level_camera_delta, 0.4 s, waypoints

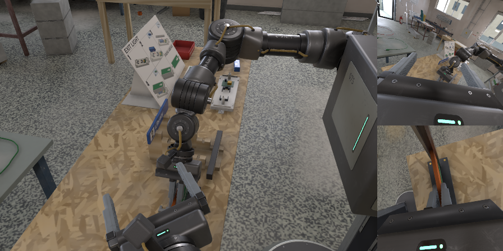R -40 658 501, -12 87 -49, -97 0 23, 7. L -68 366 310, -36 7 93, 91 -19 37, 110. Base. Camera 1570, 0 62 78, 100 1 0

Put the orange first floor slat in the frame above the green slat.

R500524500500500500493 L500499500 B499500500
